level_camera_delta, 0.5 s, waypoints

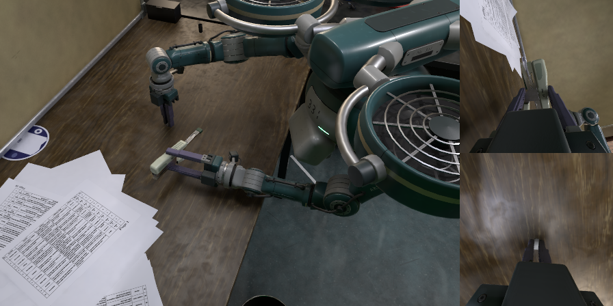R -197 822 861, 0 100 0, -80 0 60, 9. L -159 758 647, -96 -4 29, 7 -99 10, 46. Camera 834, 0 75 66, 100 0 0

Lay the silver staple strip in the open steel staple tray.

R537413443500497500499 L500500500500500500491
